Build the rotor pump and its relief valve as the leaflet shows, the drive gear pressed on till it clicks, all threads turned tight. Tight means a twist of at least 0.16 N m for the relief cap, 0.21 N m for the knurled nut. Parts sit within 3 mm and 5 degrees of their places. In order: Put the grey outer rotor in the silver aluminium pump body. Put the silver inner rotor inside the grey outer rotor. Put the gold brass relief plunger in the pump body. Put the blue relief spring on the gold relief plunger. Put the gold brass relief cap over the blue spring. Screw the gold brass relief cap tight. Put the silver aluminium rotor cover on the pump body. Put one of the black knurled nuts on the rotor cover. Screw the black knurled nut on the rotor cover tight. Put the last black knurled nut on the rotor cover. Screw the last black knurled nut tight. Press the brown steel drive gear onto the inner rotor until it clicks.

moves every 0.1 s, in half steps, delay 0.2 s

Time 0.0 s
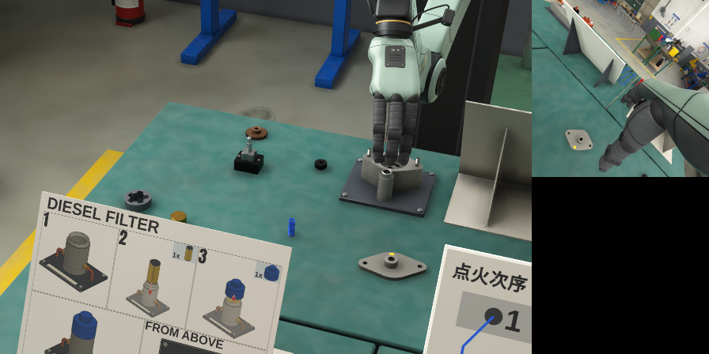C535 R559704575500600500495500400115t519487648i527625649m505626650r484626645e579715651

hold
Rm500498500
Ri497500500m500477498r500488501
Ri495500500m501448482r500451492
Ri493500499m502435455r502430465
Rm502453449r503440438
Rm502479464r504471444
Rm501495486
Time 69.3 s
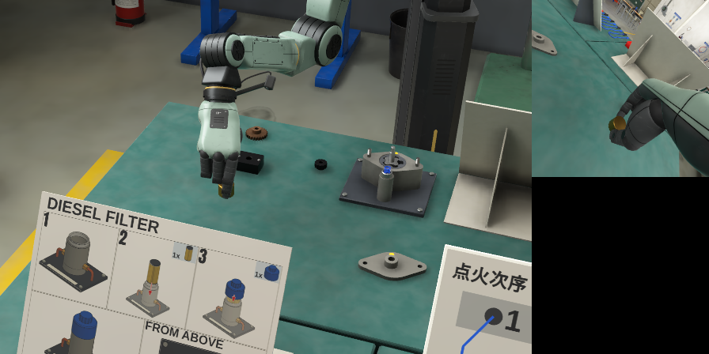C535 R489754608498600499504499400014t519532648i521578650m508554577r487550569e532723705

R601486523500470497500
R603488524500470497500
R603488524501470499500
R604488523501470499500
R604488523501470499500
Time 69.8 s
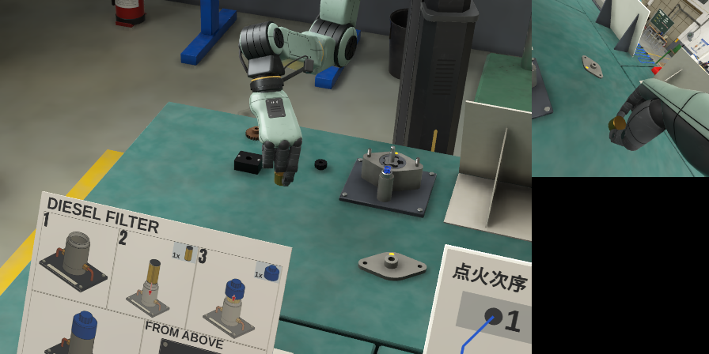C535 R517750614499600500532500405014t520532648i521578650m508554576r487552568e541727711

R603488524503470497500
R601488523500470497500
R601490523500470497500
R601490523501470499500
R593492520501476499500
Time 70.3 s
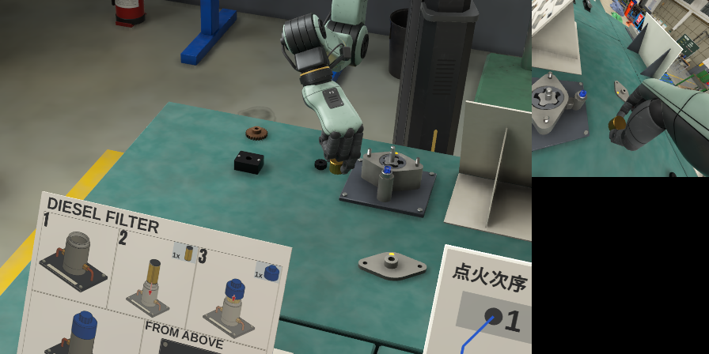C535 R545747621499600500556500417015t520532648i521578650m508554576r487552568e548729716

R581496519500484497500
R563500515500492497500
R545502510
R525510506501498499500
R508514503
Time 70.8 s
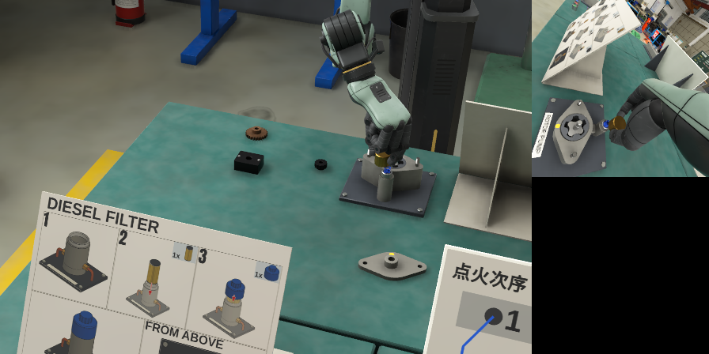C535 R565747625499600500567501426014t520532648i521578650m508554576r487552568e552730719

R500510500
hold
hold
hold
R500500500499500499500
R500502503
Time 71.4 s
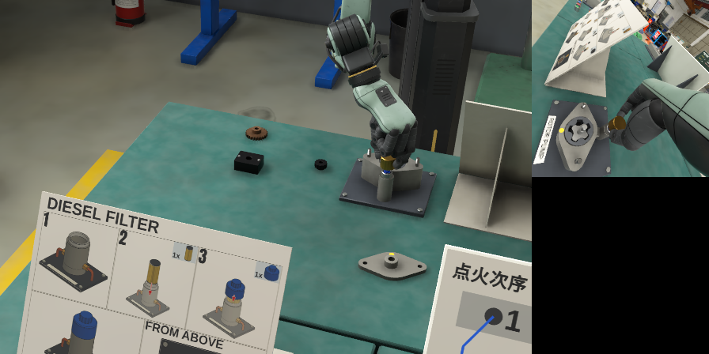C535 R566749625499600500567501426014t520532648i521578650m508554576r487552568e553730720

R500504503
R499506501
R500508500
R500510500
R500510500
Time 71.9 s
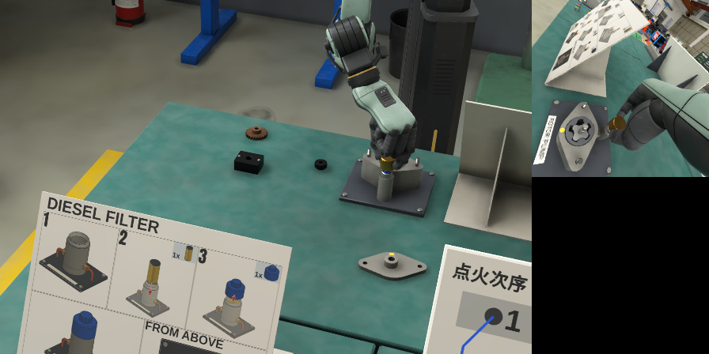C535 R566750626500600500567500426014t520532648i521578650m508554576r487552568e553730721

R500510500
R501510501
R501510501
R500506500
hold
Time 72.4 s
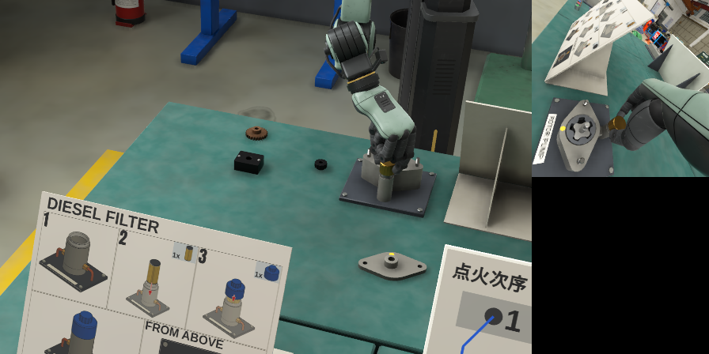C535 R566753626500600500567500426014t520532648i521578650m508554576r487552568e553730723

hold
Rt501507498i501494498m500500501r500500501
Rt500496500i500504500m500500503r500499502
Rt498495500i502505500r500499503
Rt491498500i508502500m500500503r500499503
Rt485503500i515497500m500500503r500500503
Rt482508500i517492500
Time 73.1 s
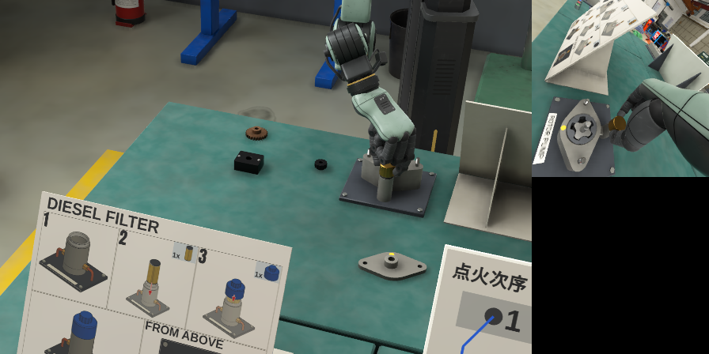C535 R566753626500600500567500426020t517529648i524582650m508554579r487551571e553730723

Rt488510500i512491500m500500502r500500502
Rt497511500i502490499m500500502
Rt507513499i495487497
Rt511513499i492486496r500500501
Rt512508500i494491498
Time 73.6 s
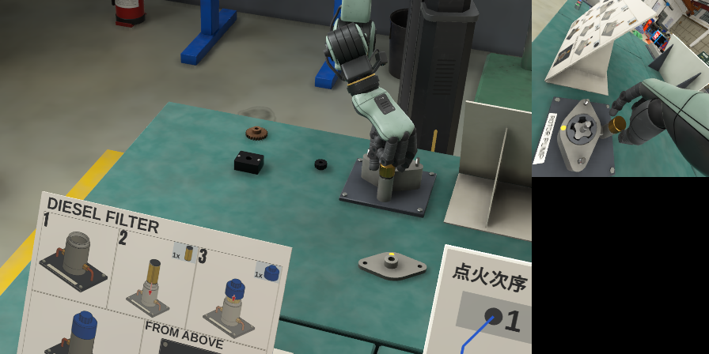C535 R566753626500600500567500426003t501540648i538569649m508554583r487551573e553730723

Rt512508499m500500501
Rt513508499i493492497
Rt513508498i492492496
Rt514509497i491492495r500500501
Rt515511497i492491496
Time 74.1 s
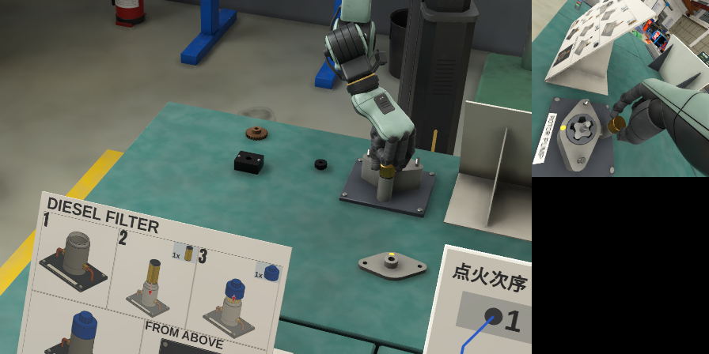C535 R566753626500600500567500426006t505537649i535571650m508554583r487551574e553730723

Rt514512496i493490496
Rt513514496i495488496
Rt511515496i496488496
Rt504499500i497502500
Rt502496500i499505500
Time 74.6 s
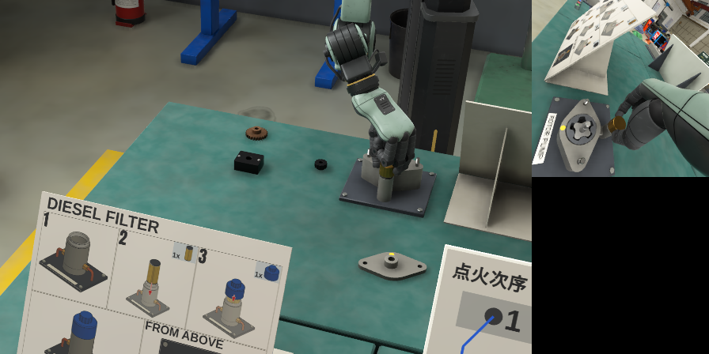C535 R566753625500600500567500426014t517532649i523577650m508554584r487551575e553730723

Rt500496499
Rt495498500i506502500
Rt487502500i512498500
Rt482507500i516493500
Rt484510500i514491500
